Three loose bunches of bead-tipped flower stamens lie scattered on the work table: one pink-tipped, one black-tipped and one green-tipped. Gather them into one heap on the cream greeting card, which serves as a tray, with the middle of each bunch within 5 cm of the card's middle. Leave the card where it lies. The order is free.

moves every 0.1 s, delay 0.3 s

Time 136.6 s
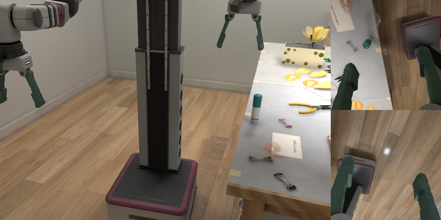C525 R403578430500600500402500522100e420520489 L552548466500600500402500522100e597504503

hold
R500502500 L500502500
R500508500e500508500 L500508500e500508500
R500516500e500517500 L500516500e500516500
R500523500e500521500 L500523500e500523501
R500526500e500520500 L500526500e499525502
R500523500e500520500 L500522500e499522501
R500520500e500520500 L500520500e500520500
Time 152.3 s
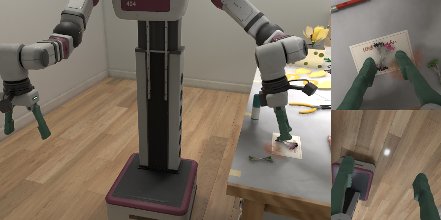C525 R403601430500600500402500522100e420544489 L580598427529595488467498406034e581545493

L471505477503489512500
L474507479503490511500
L480508485502492509500
L488508491502495506500
L495505496501497503500
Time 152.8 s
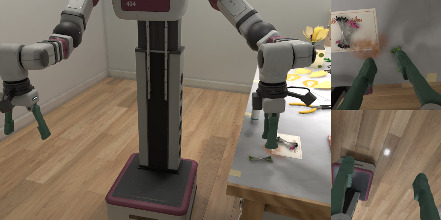C525 R403601430500600500402500522100e420544489 L564598415508600498488499401034e570542477

hold
hold
hold
L500504500
L500509499
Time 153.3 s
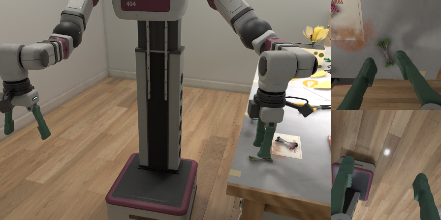C525 R403601430500600500402500522100e420544489 L559600411500600501495501400034e564539470

L500513499
L500514499
L500511500
L499507500
hold
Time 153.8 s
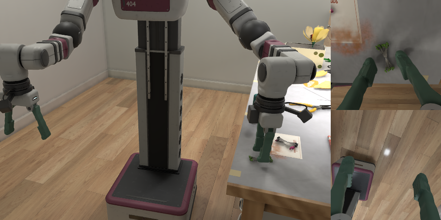C525 R403601430500600500402500522100e420544489 L560605411500600501495501400034e563539470

hold
hold
L500503500500500500490
L500503501500500500490
L500503501500500500490
hold
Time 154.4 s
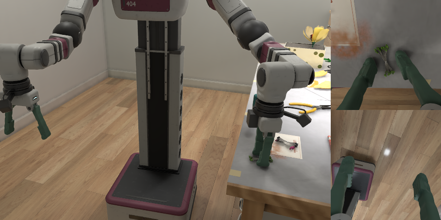C525 R403601430500600500402500522100e420544489 L560607411500600500495500400034e561539469

L500503499500500500477
hold
L500502499
hold
hold
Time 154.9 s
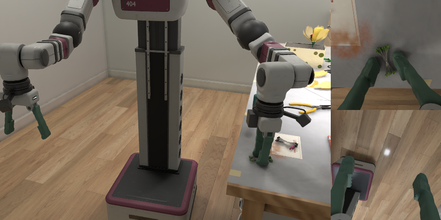C525 R403601431500600500402500522100e420544489 L560607411500600500495500400025e561539470

hold
hold
hold
L499501500
hold
